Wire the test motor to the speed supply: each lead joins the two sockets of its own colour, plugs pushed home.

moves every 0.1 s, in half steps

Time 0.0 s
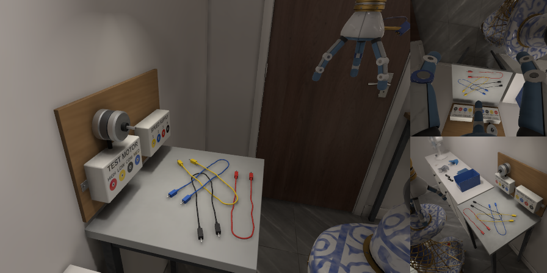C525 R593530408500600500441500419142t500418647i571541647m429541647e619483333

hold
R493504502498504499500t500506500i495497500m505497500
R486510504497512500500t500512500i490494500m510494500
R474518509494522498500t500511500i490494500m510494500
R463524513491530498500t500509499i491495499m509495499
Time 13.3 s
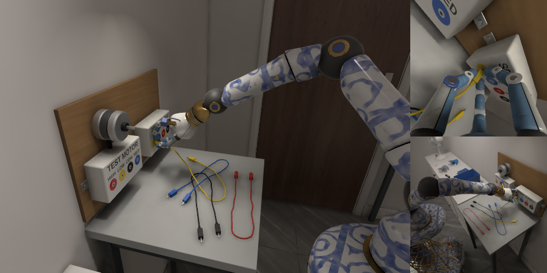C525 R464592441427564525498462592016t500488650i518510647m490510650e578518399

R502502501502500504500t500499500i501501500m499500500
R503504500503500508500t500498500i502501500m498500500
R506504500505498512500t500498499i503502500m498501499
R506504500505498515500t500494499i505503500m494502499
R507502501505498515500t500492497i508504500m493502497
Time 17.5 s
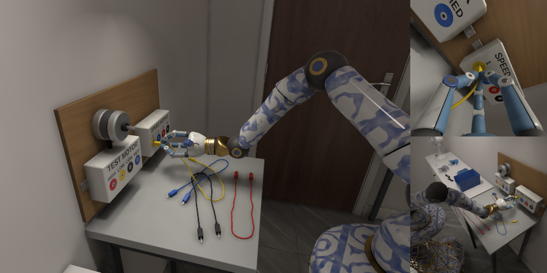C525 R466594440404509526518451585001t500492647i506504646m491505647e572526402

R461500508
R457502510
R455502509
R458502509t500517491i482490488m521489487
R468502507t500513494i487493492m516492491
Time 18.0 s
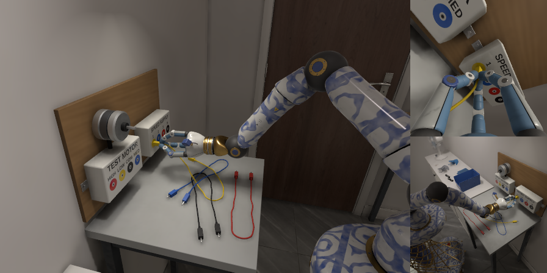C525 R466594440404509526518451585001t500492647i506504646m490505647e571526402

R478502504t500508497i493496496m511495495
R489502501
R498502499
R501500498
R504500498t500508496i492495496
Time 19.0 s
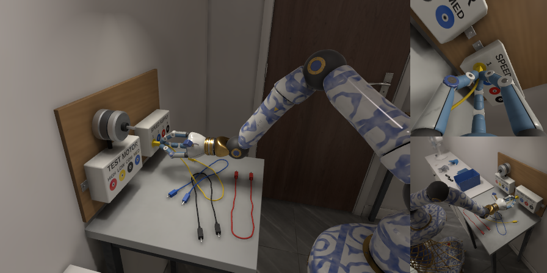C525 R467594440404508525518451585001t500492647i506504646m491506648e572525402

Rt500513493i486491491m517490489
Rt500514492i485490489m518489488
Rt500515492i484490489m519488487
Rm520488487
Rt500508494i490494492m513492490
Rt500496498i502501498m501499496
Rt500488500i511506500m492504499
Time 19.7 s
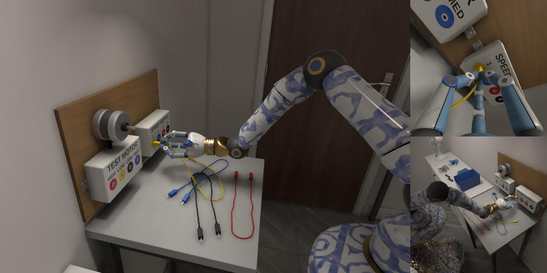C525 R467594440404508525518451585003t500491646i507504646m491505647e572525402

Rt500488500i512507501m491505500
Ri510506502m491505501
Rt500497500i504502501m496502501
Rm499501500
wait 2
R503500500
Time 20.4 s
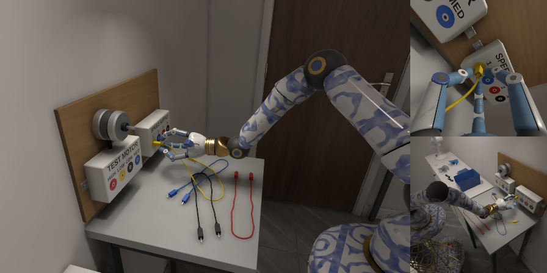C525 R467594440404508525518451585025t500479646i518510647m482510646e572525402

R514498496501498498500
R529494494500494497500
R543488490500488494500
R550486488498482490500
R545484491499474486500
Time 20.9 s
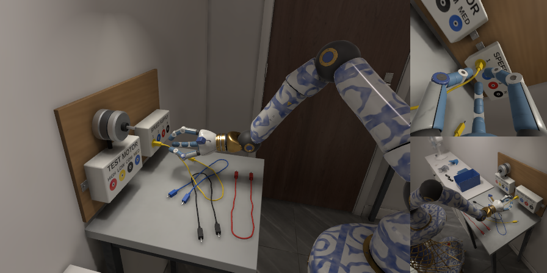C525 R476593437402514516507451587025t500479646i518510647m482511646e578520401

R535484496499468483500
R527484500500464482500
R523482498500464482500
R520480496501464480500
R517480493503466481500
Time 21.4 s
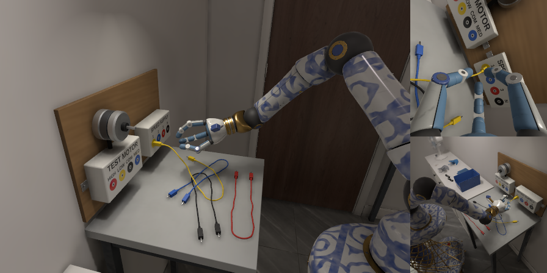C525 R483589435406530486472452583025t500479646i518510647m482511646e582515399

R513484485506466481500
R510490479506464481500
R505496476506464481500
R505500476507466482500
R504502474509466484500
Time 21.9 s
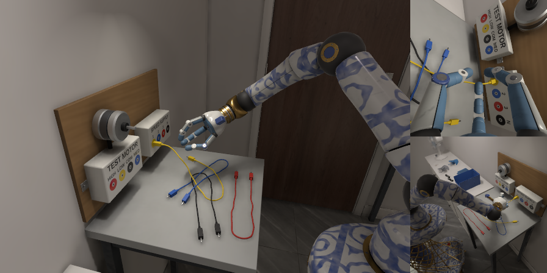C525 R486588430419545463443454569025t500479646i518510647m482511646e577516397

R501506474512464484500
R497512476512464484500
R496514478512466486500
R496516480511470488500
R496520483511472488500
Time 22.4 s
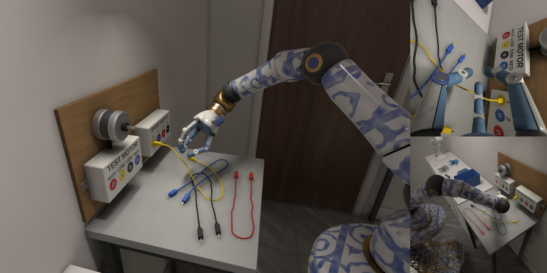C525 R486592423442561446419459541025t500479646i518510647m482511646e569521397

R493522486511476491500
R494524489508482494500
R495524490505488497500
R497520492503494497500
R498512496501498498500
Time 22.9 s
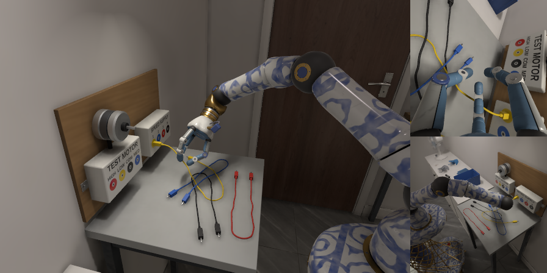C525 R485598420452567443412461528025t500479646i518510647m482511646e563526397

hold
hold
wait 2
R495502490
R489506480
R482518469500498500500
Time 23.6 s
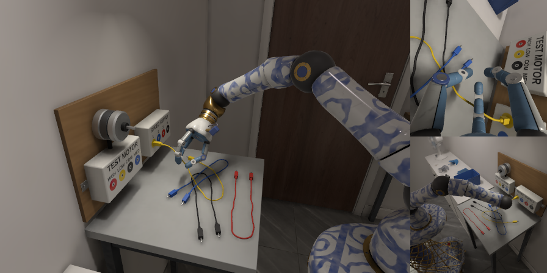C525 R484599417452566443413461528025t500479646i518510647m482511646e562525397

R482532466
R487546473
R493554483
R498550493
R500542497
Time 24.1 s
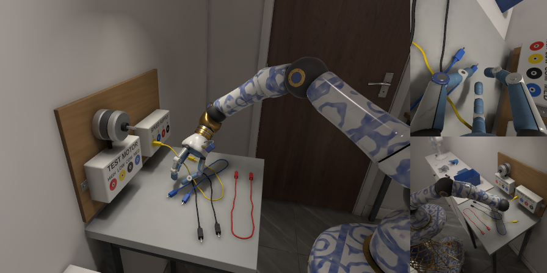C525 R481611412452566442412461528025t500479646i518510647m482511646e560529397

R502530501
R502520501
hold
hold
hold
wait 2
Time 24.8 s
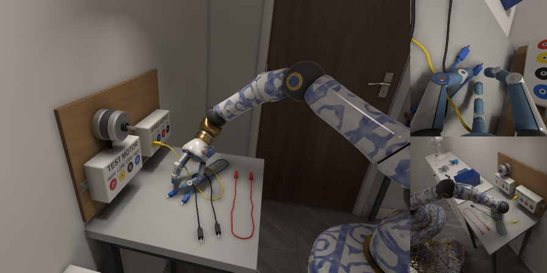C525 R481614413452566443412461528025t500479646i518510647m482511646e559531398

hold
R497502497
R491504489
R486510483
R483518480501498498500
R488520484
